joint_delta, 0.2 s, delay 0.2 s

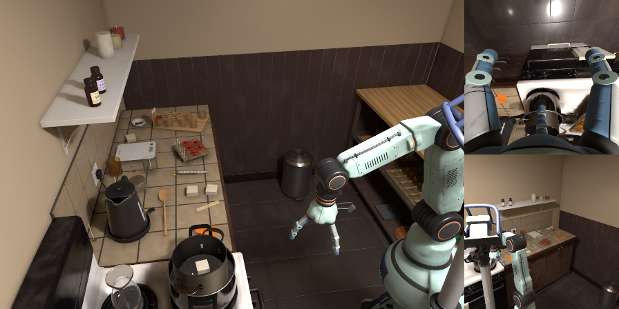R joints -35 5 105 -4 64 -52, 356 235 1170, 3 1 -100, 4 100 1, 142, tips 0 -82 147, 71 41 147, -71 41 147. Torso joints 315. Base. Camera 295 1045 2034, 33 -75 -57, -92 -39 -2

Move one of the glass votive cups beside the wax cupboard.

R619441532493476435500 B500500500
